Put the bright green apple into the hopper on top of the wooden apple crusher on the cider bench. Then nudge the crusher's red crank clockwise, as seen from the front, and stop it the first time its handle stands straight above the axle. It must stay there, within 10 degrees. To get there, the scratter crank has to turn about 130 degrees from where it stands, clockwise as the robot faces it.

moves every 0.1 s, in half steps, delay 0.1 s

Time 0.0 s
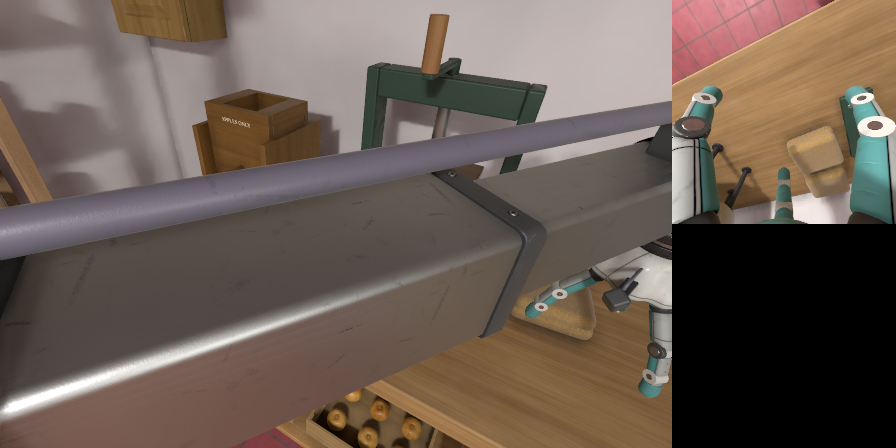C535 R595595328500600501487500599142t500418647i571541647m429541647e572533317

hold
R490500501t500504500i497498500m503498500
R477500506502500498500t500507500i494496500m506497500
R455500513503502495500t500510500i492495500m509495500
R434498518505502493500t500510500i491495500m509495500
R413498525505502491500t500509500i491495500m509495500
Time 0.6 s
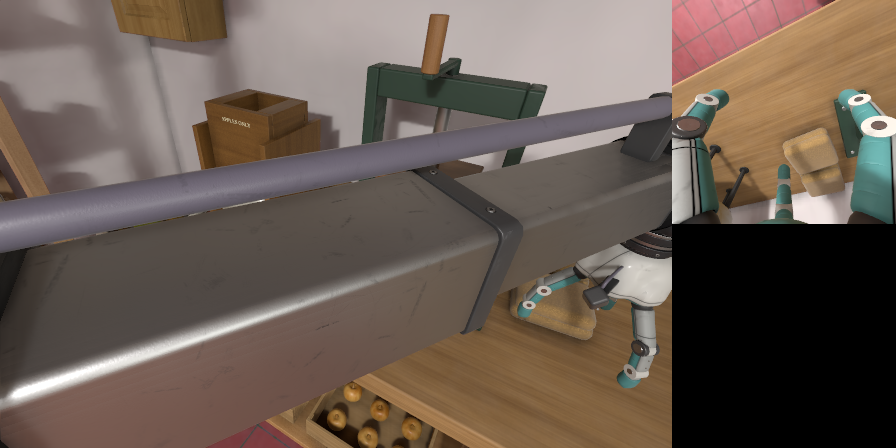C535 R589595330502600502488498599130t500427647i563536647m437537647e567533317

R398498532504500489500t500507500i491495500m509495500
R392498535504500489500t500505500i491495500m509495500
R390498537505498491500t500505500i491495500m509495500
R393498540505498491500t500506500i491495500m509494500
R393498542503498491500t500507500i491495500m509494500
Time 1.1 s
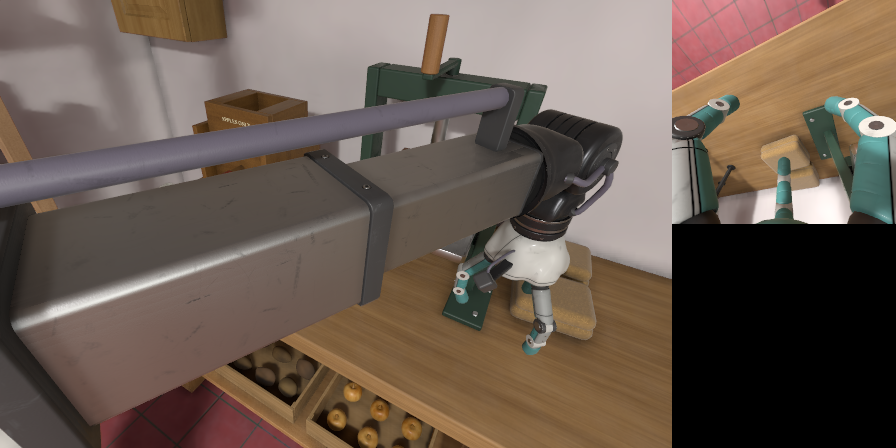C535 R563594338511599506487495599103t500437647i550529647m450529647e538533320

R393498542503496491500t500508500i492495500m508495500
R393498544503494493500t500508500i496498500m504498500
R395496544503494493500t500508500i497498500m503499500
R396496546503494493500t500497500
R396496548505494493500t500505500i487493498m513493498
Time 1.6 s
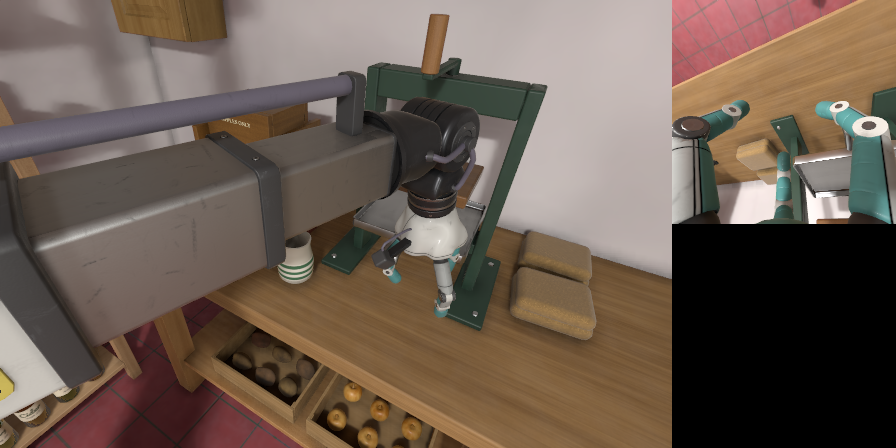C535 R537593349517598509483494598082t500449647i542524647m458524647e510533326

R396498550505492493500t500501500i499500500m501499500
R398498548505492493500t500504500i501501500
R398496550505490493500i504502500m496502500
R398494550505490493500t500503500i503501500m497502500
R398494550505490493500
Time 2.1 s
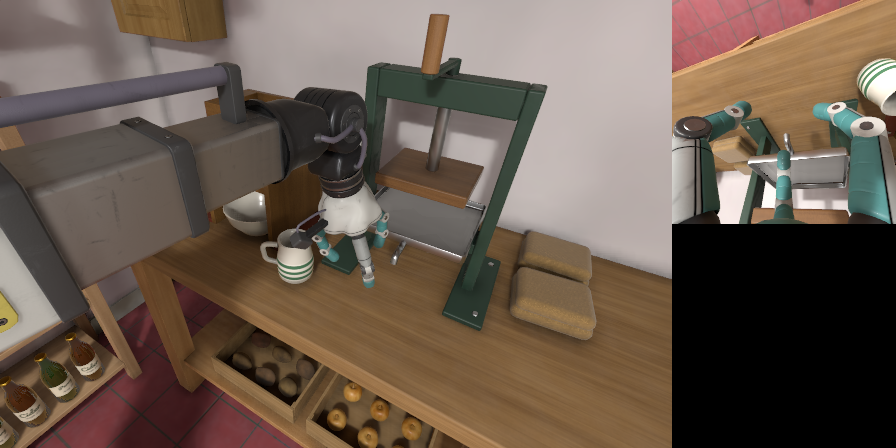C535 R511592362523596514476492597077t500451647i539523647m461522647e484533332

R398494550505490493500i501501500
R398494550507490495500
R398492550507488495500
R398492548509488495500
R396492548509488495500
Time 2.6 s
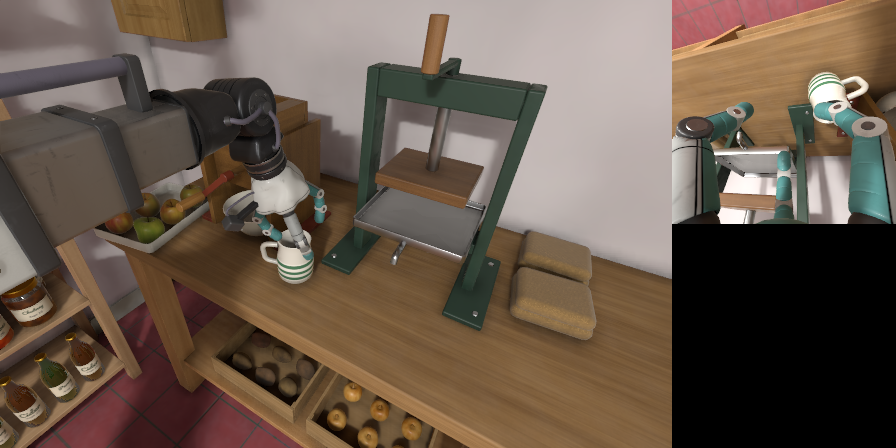C535 R485591374527594521467489594078t500453647i540524647m460523647e459533338

R396494548509488495500
R398492548510488497500
R398492548512488496500
R398490546514490496500
R395490544514490498500
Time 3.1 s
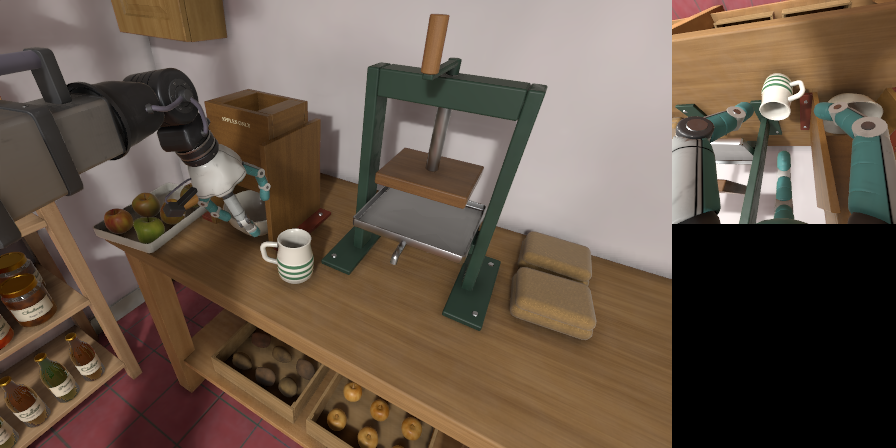C535 R459589386529590532457483589078t500453647i540524647m460523647e437533342

R395490544514488500500
R397488544514488500500
R397488544514488500500
R397486542514490500500
R397486542516490502500
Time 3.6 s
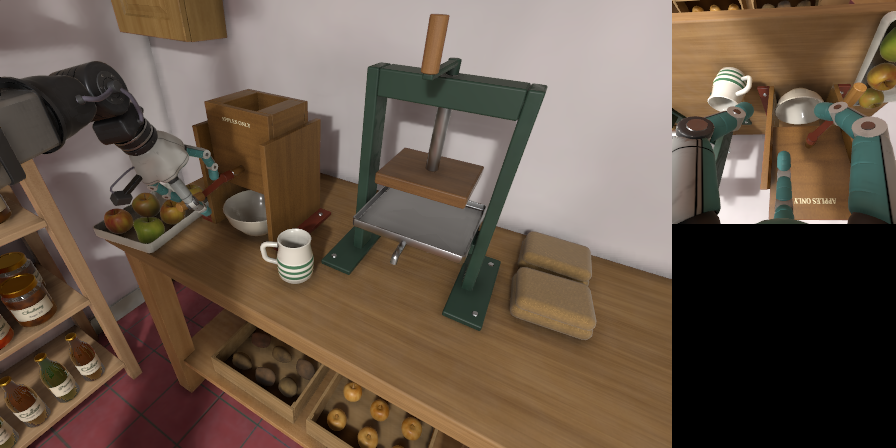C535 R432586398526586545449473582078t500453647i540524647m460523647e416533345

R397486542517490504500
R397484542517490506500
R397484544517490506500
R398484546517492507500
R400484547518492509500
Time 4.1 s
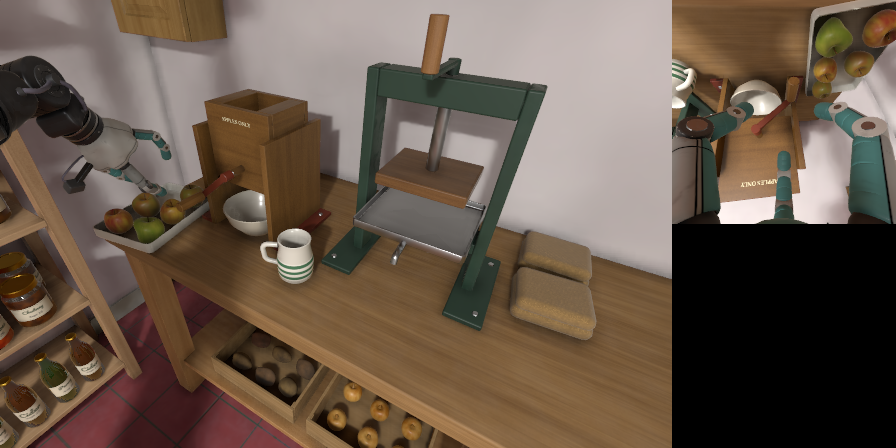C535 R406582409520579558444461573078t500453647i540524647m460523647e398533347

R406484545516494510500
R415486541514494510500
R432488534509496509500
R453490525507498507500
R474494514503498506500
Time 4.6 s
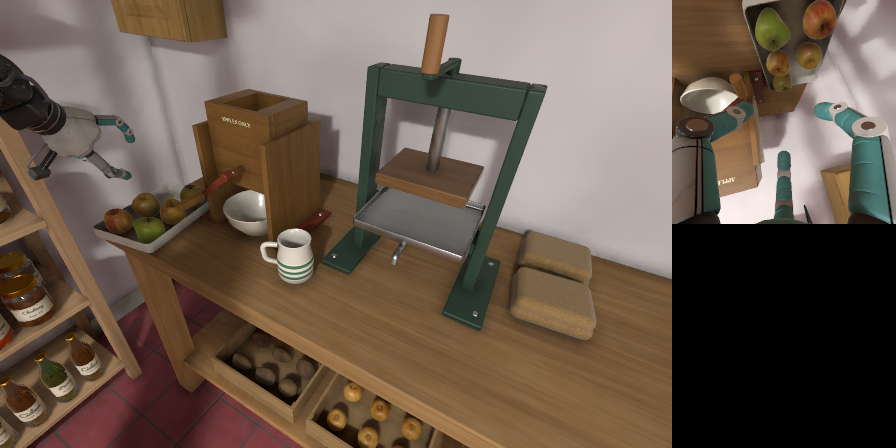C535 R385578419512573567444449565078t500453647i540524647m460523647e384533353

R489496506
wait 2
R500502498
R500508500e500510498
R500520500e500522498
R500536500e500536500
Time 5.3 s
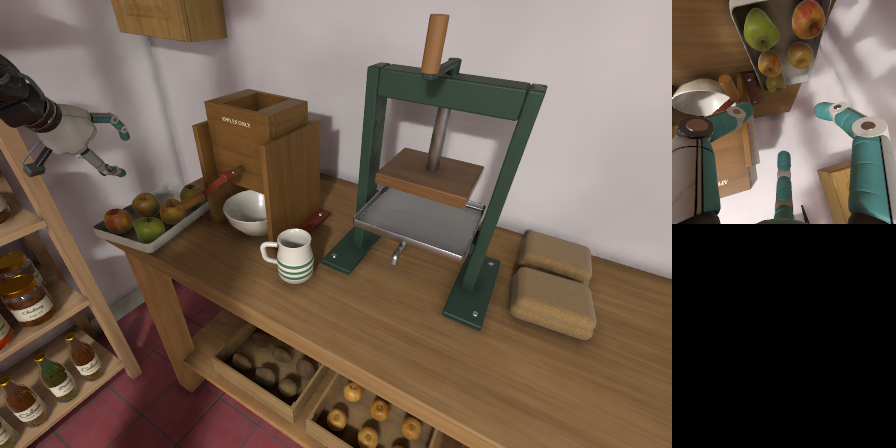C535 R382578420510573568445447565078t500453647i540524647m460523647e382533354

R502548500e500544502
R502560500e501548506
R500558500e499548506
R500556500e498548502
R500556498e498548502
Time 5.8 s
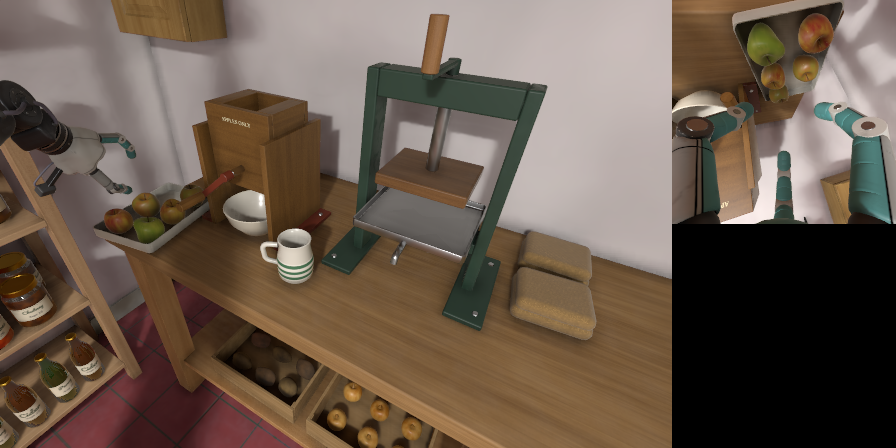C535 R382590420510574567445448565078t500453647i540524647m460523647e382544355

R500554500504500499500e500548500
R500554500e498548500
R500554500e498548502
R500556500e500548502
R500554500e500548502
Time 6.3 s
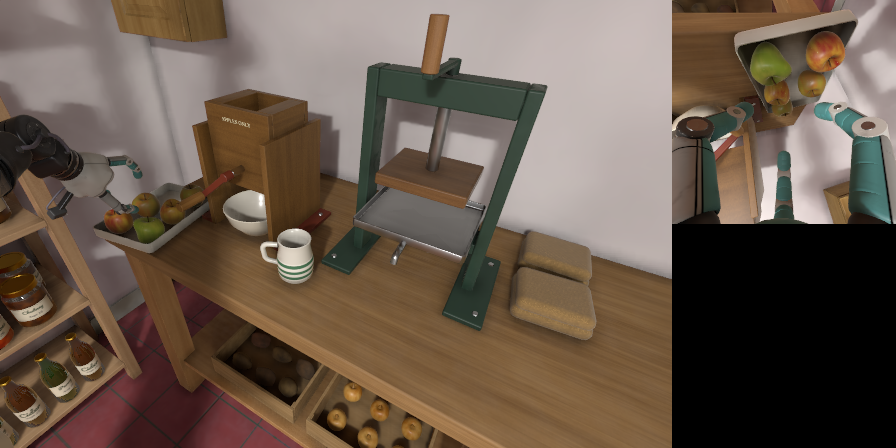C535 R382602420510574567445448565078t500453647i540524647m460523647e382557355

R500552500e500548498
R500542500e499548494
R500528500e499534494
hold
hold
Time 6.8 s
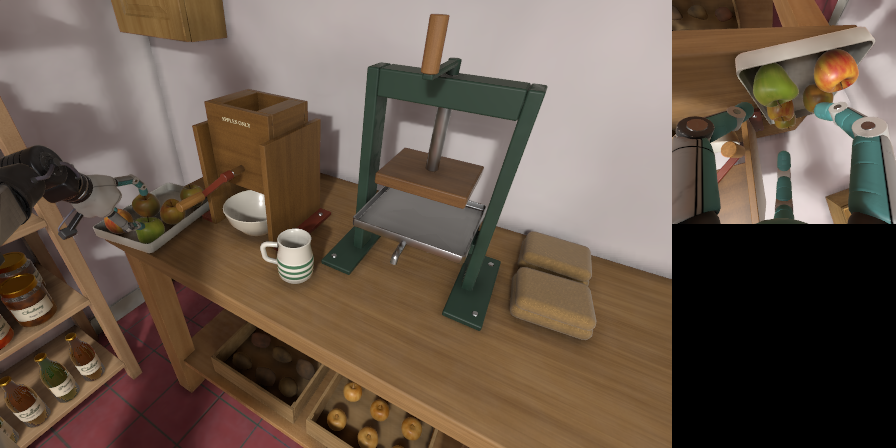C535 R382612420510573568445447565078t500453647i540524647m460523647e382568354

hold
hold
R500506502496502501500
R501514506490504503500
R504522512485506506500
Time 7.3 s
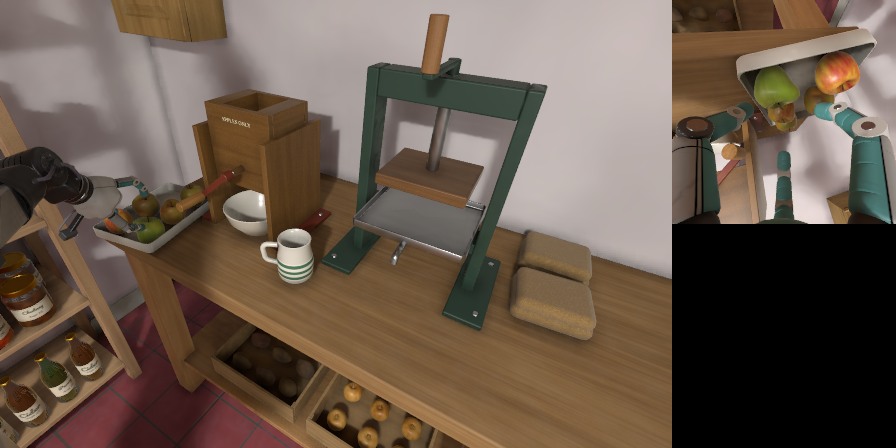C535 R382614420510574567446448566078t500453647i540524647m460523647e382568354

R504528516479508509500
R504532516475510510500
R504532516473512510500
R504530514473510510500
R504528514473508508500
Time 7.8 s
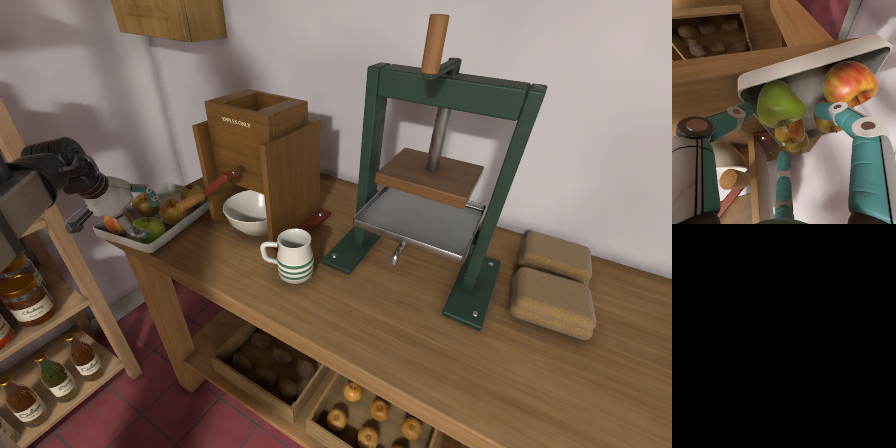C535 R383621424509586551455458579078t500453647i540524647m460523647e383568366

R504524512475508508500
R503522510475508506500
R503518508475506506500
R503516508477504506500
R503512508477504506500
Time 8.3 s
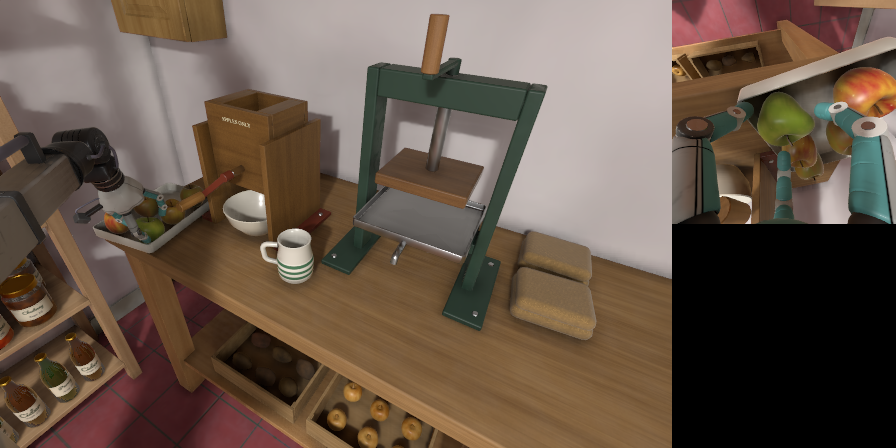C535 R384627426506595530462474589078t500453647i540524647m460523647e384568381

R501510506479504505500
R501508506483504505500
R503506504486502504500
R502502502492502501500
R500500500
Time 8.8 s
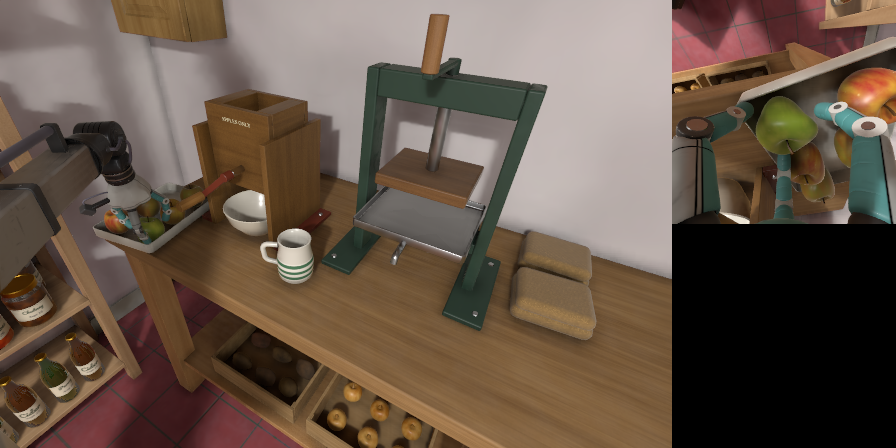C535 R384629427502599516465486593078t500453647i540524647m460523647e386568392

hold
hold
hold
Rt500504500i497498500m503498500
Rt500505500i496497500m504497500
Rt500505500i496497500m504497500
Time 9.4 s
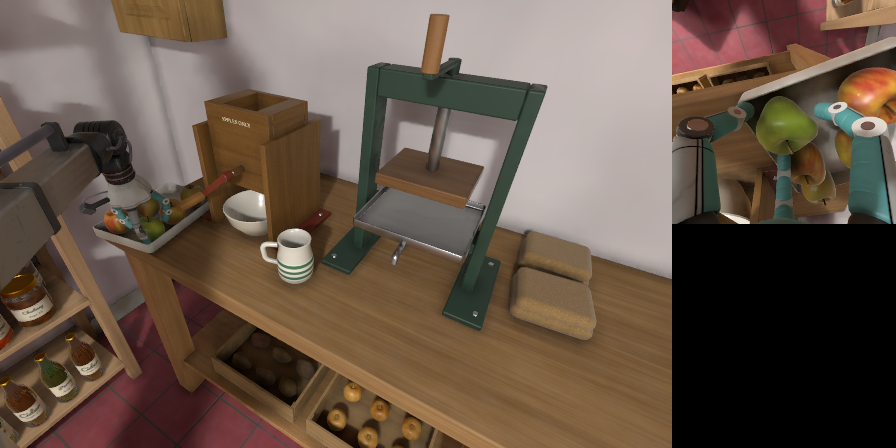C535 R384629427503599514466488593075t500455647i539523647m461523647e386568393

Rt500506500i496497500m504497500
Rt500506500i496498500m505498500
Rt500506500i495498500m505498500
Rt500506500i499500500m501500500
Rt500503499i497499499m503498499
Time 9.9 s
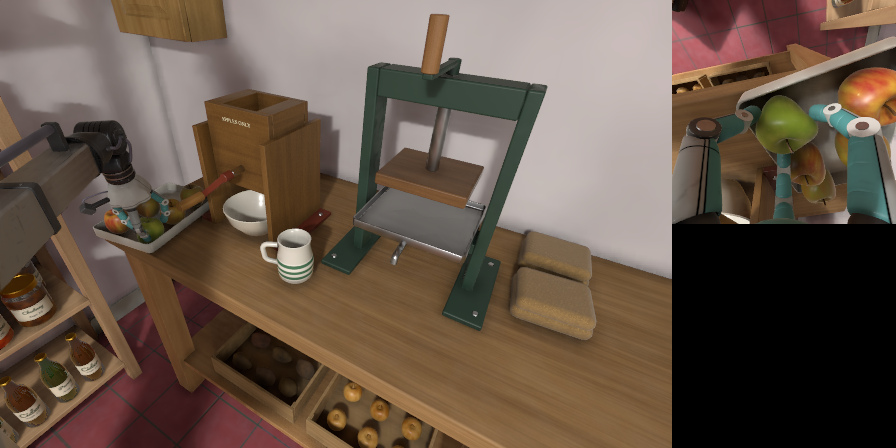C535 R384629427503599514466488593063t500463647i535520647m465520647e386568393

Rt500508497i490494497m510494497
Rt500512496i483490495m517490495
Rt500514496i481489495m519489494
Ri482490495
Rm519490494
hold
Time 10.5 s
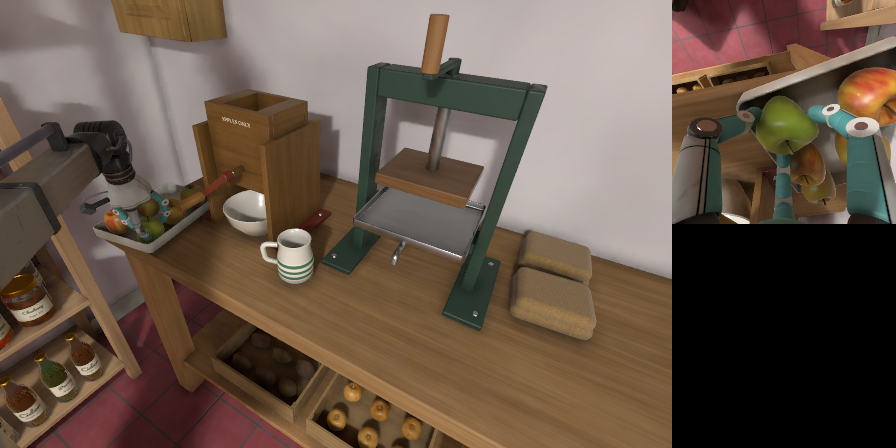C535 R384629427503599514466488593060t500465646i534519646m466519646e386568393

Rm519491494
hold
R500496500
R500488500e502488500
R500476500e502478500
R500466500e502466500
R500456500e502460500
R500450498e502454498
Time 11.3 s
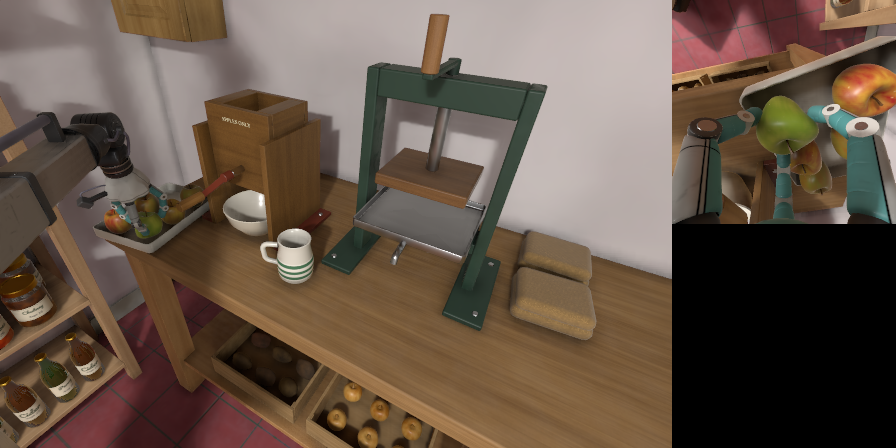C535 R384624427503599514466488593060t500465646i534519646m466519646e386564393

R500442498e501452496
R500438500e499452496
R500438500e500452498
R500436500e502452498
R500438498e502452498
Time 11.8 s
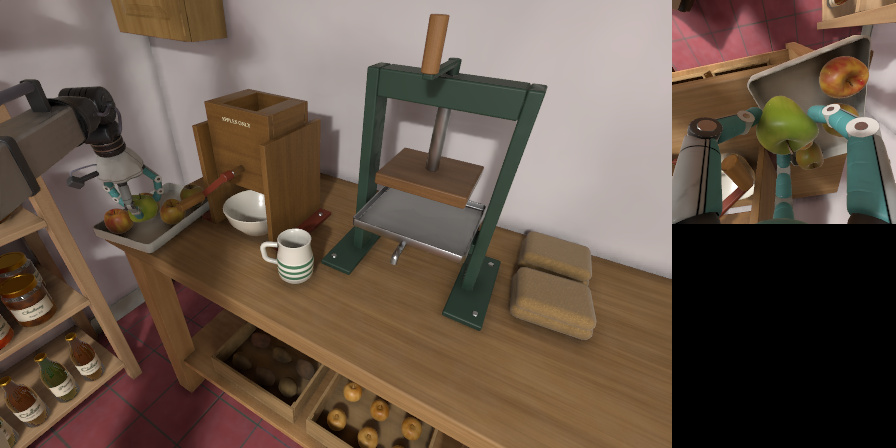C535 R384612427503599515466487593060t500465646i534519646m466519646e386552392

R500440500e502452500
R500440500e502452500
R500436500e502452500
R500436498e502452498
R500436498e502452498
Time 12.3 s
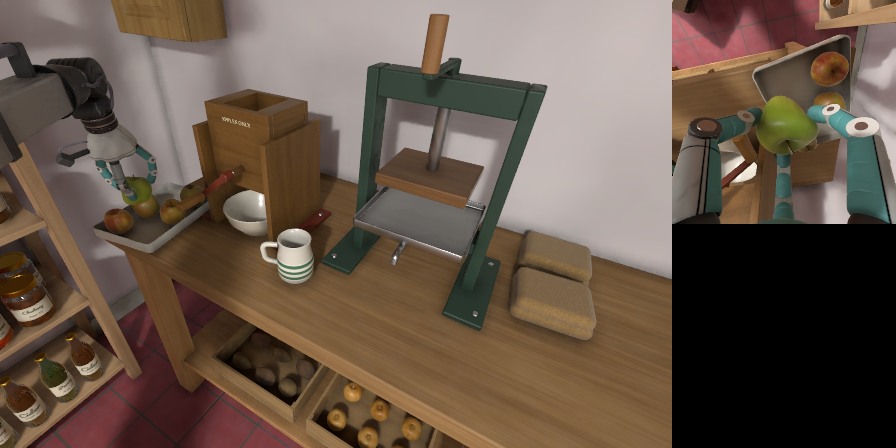C535 R384599427503599515466487593060t500465646i534519646m466519646e386540392

R500436500e502452500
R500438500e502452500
R500438500e502452500
R500440500e502452500
R500438500e502452500
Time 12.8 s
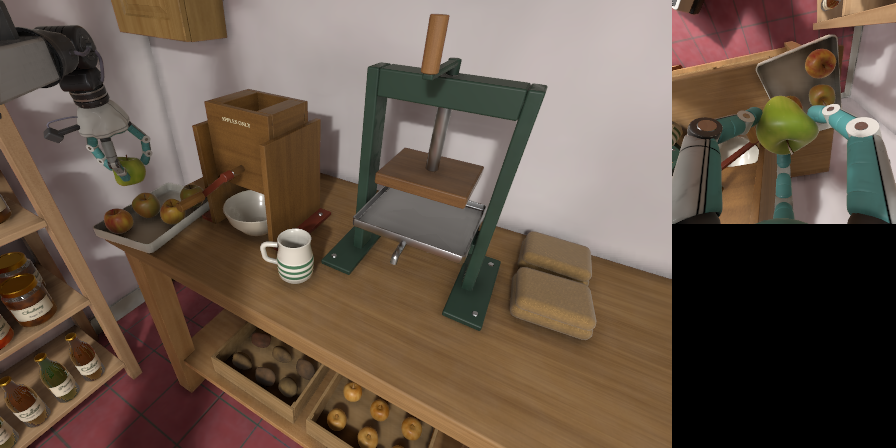C535 R384587427503599515466487593060t500465646i534519646m466519646e386527392

R500438500i482492495m519492494e502452498
R500438498e502452498
R500438498e502452498
R500438500e502452500
R500440500e502452500
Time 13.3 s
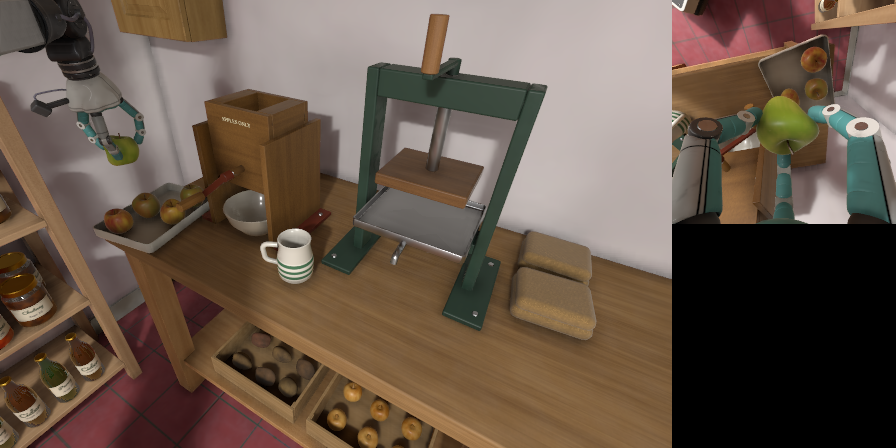C535 R384574427503599515466487593060t500465646i534520646m466520646e386515392

R502442500e502452500
R502446498e502452502
R500456500e503456504
R500468500e500470502
R500484500e500484502
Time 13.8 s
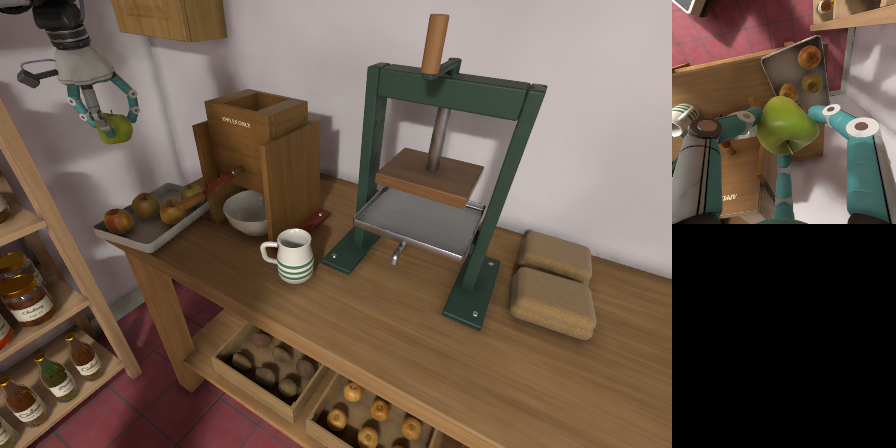C535 R384563427503599514466487593060t500465646i534520646m466520646e386502393

hold
hold
R507500503504496499500
R518496509508492497500
R533494515513488494500
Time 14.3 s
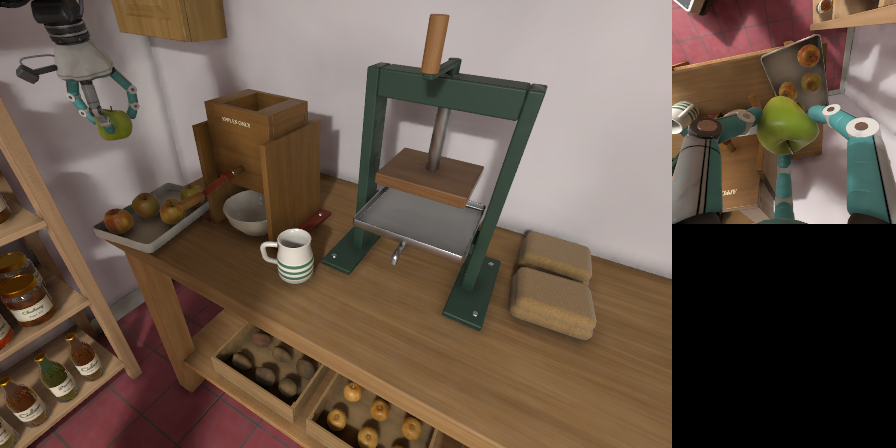C535 R385561427503599515465487593060t500465646i534520646m466520646e386500393

R542490522521486489500
R553484526526484486500
R559480529530482483500
R561476531530482481500
R559472531529482479500
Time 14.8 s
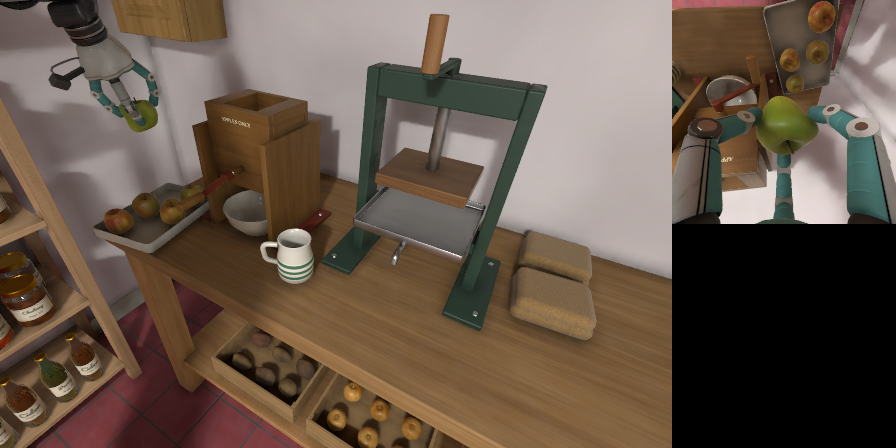C535 R398558434510593536450474583060t500465646i534520646m466520646e393500388

R561468529527482478500
R565464529527482478500
R567464528524480474500
R567464530520480473500
R571468530516480469500
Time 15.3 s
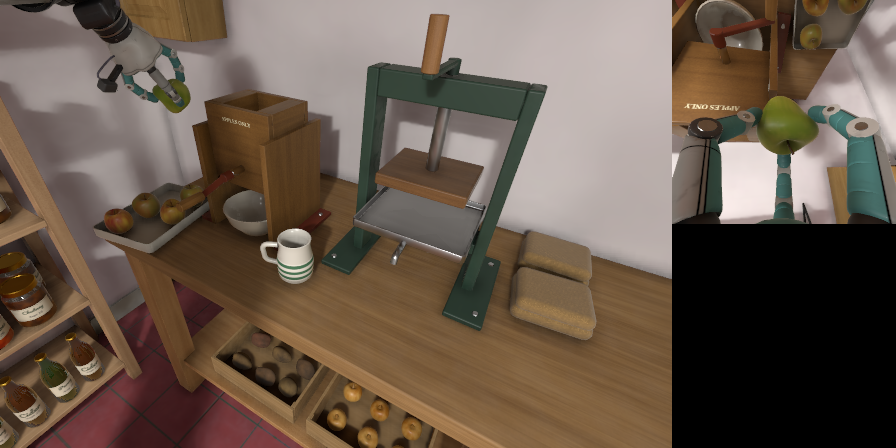C535 R414549443519579558432469566060t500465646i534520646m466520646e402501382

R575470531512480470500
R580476534505480469500m520492494
R584482536499480468500
R589492539491480467500
R593502537483482470500
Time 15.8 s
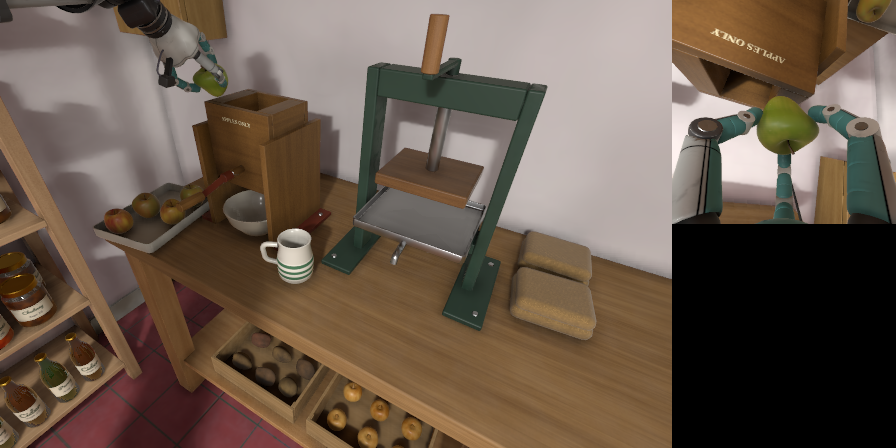C535 R432544451527570566416483552060t500465646i534520646m466520646e414501385

R589516537475486482500
R580528532471492492500
R550534525472498504500
R522534515477504511500
R505530507480508517500
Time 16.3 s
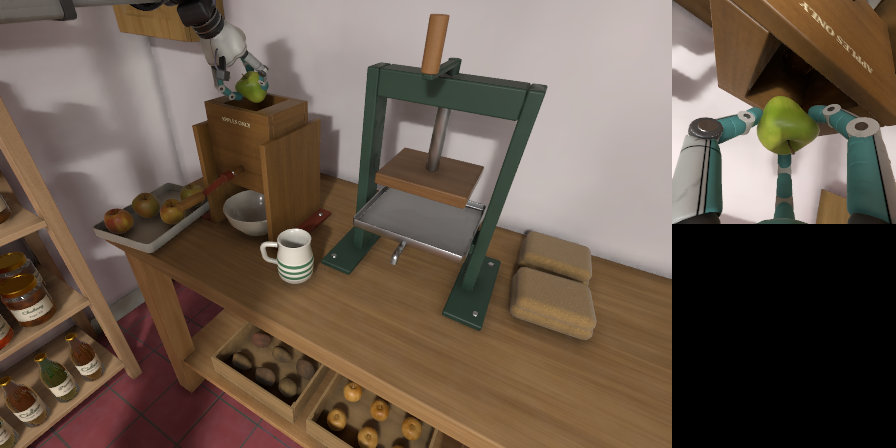C535 R452549459529580553410504544060t500465646i534520646m466520646e430500401

R503526506480508517500
R505526505480508515500t500512497i481493495
R503524506480508515500
R501522506480506515500
R503520506480506515500
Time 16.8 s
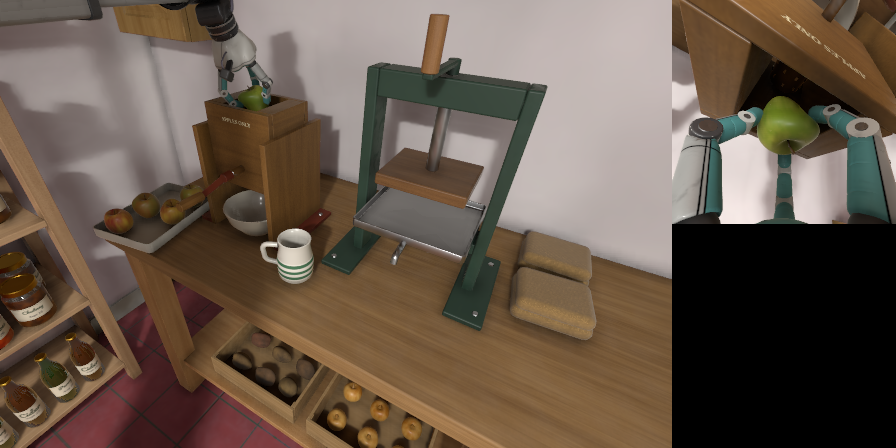C535 R453556461520591536413500550060t500466646i534520646m466520646e436500412

R503518504478506513500
R503514504480504513500
R503510504483504511500
R502506502487502508500
R500504500493502505500
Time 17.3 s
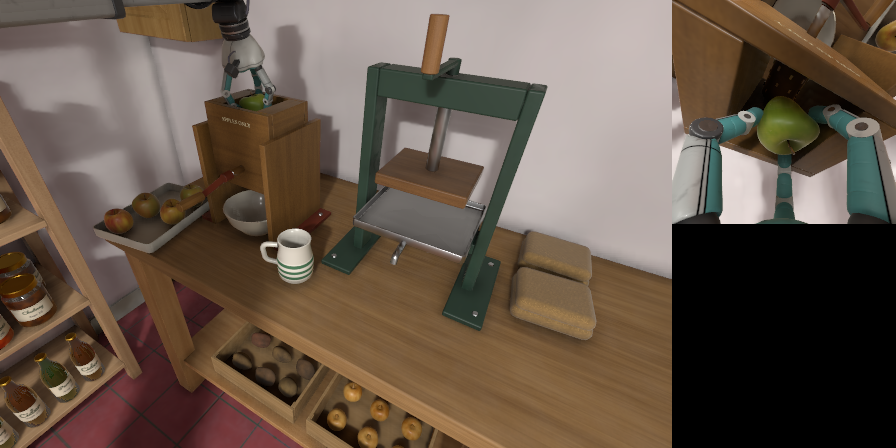C535 R453560461511597520415499553060t500466647i534520646m466520646e441500423

hold
hold
Rt500508497i486494496m515494496
Rt500503499i495498499m505498499
Rt500499500i501500500m499500500
hold
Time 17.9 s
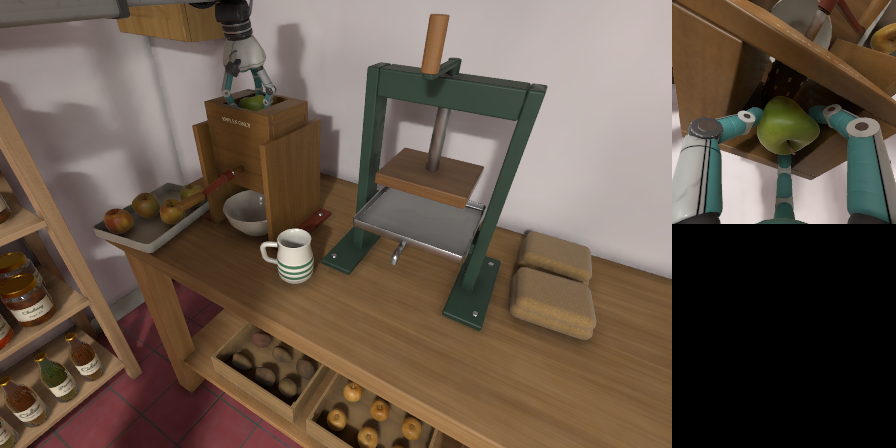C535 R453561461510598518416499554060t500465646i534521646m466520646e443500425

Rt500499500i500501500
Ri500501500m500501500
Rt500498500i501502500m499501500
hold
Rt500499500
Rm501500500
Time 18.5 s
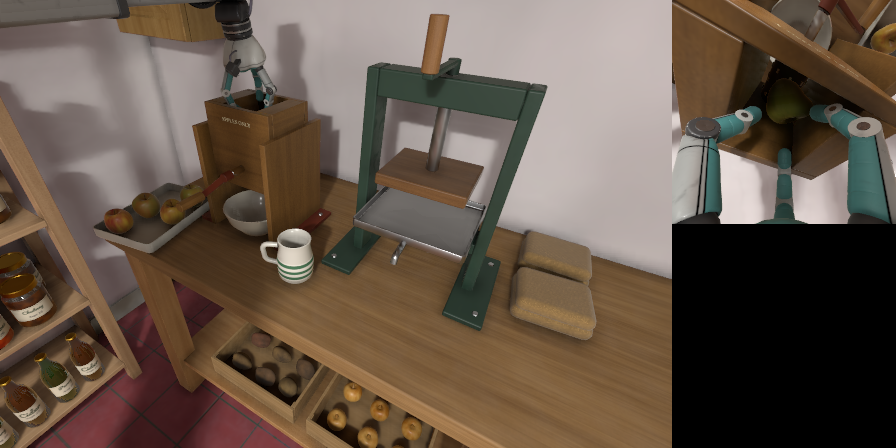C535 R453561461510598518416499553065t500462647i536521647m464522647e443500425

Ri501502500m502499500
Ri502502500
hold
hold
hold
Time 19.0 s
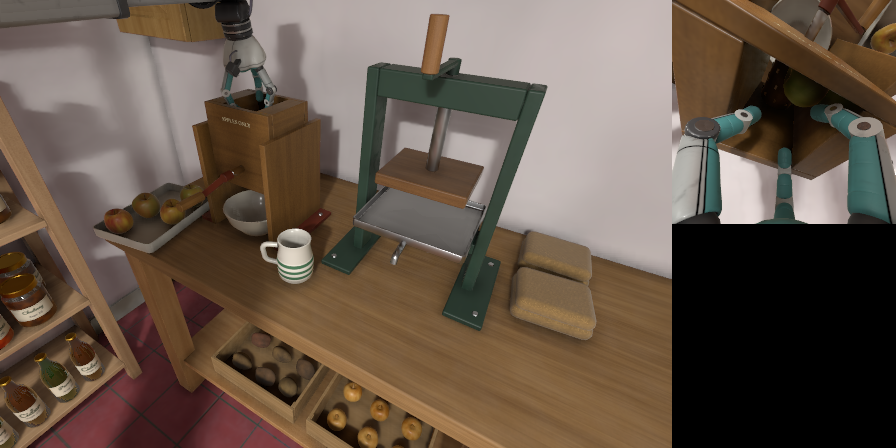C535 R453561461510598518415498553065t500462647i536521647m465521647e443500425

R500498500504498497500t500502500i499499500m501498500
R500496498509498495500t500505500i496497500m504497500
R497490496517498489500t500505500m504497500
R497484494520496485500t500505500i496497500m504497500
R497478494524494482500t500505500i496497500m504497500
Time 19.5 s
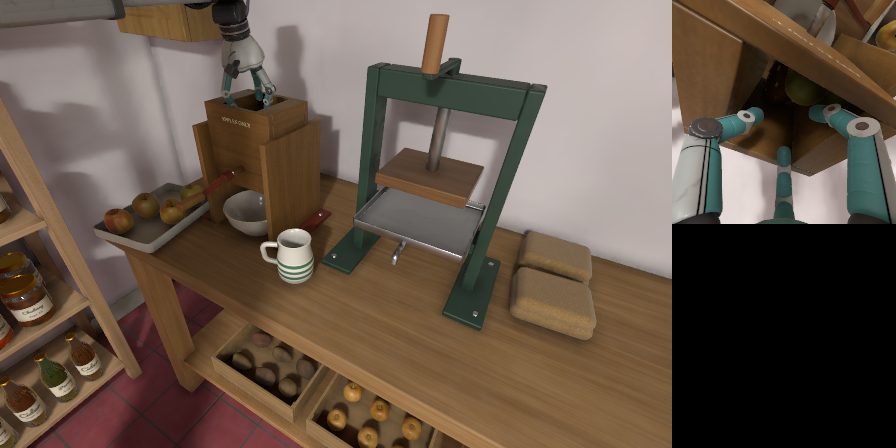C535 R453560461513596524415498552058t500466647i534520647m468519647e441501422

R499476492526492482500t500505500i495498500m504497500
R497472492528492482500t500505500i495498500m504498500
R495468491527492480500t500505500i495498500m504498500
R488462488527490476500t500505500i496497500m504498500
R481456483526488474500t500505500i496497500m504498500
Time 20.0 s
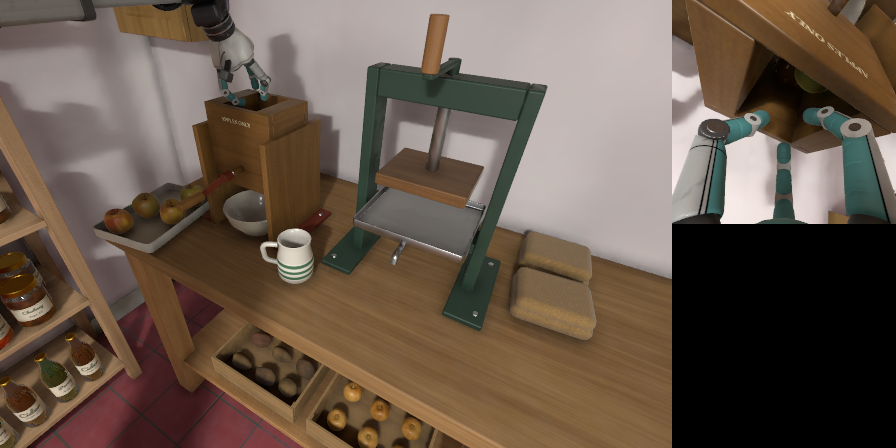C535 R452553460525586545412501547044t500473647i528516647m473515647e433501408

R470456476522488470500t500505500i496497500m504498500
R459456470518486469500t500505500i496498500m504498500
R448462463511484466500t500505500i495498500m504498500
R443466458505480465500t500505500i495498500m504498500
R443472456499480466500t500505500i496497500m504497500
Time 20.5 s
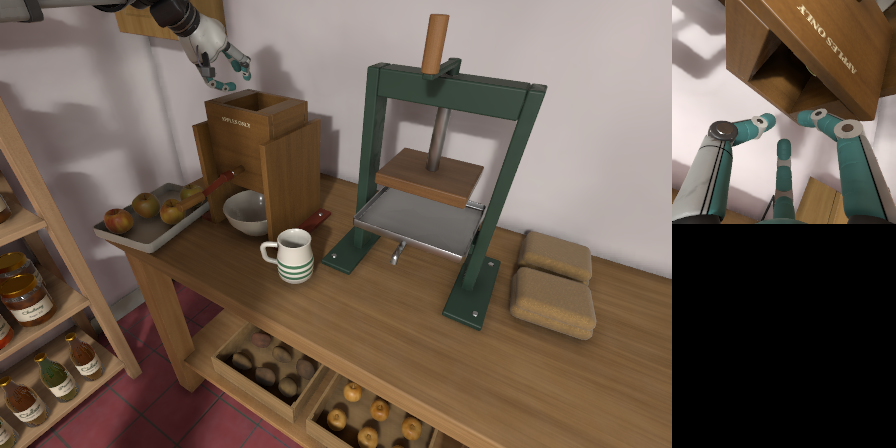C535 R444543454538568562409517537030t500481647i522513647m479512647e419501391

R444478454495480468500t500505500i496497500m504497500
R446482452491480469500t500505500i496497500m504497500
R448486449489478469500t500505500i495497500m505498500
R448488447487478470500t500505500i495497500m505498500
R451488447487480470500t500505500i495497500m505498500
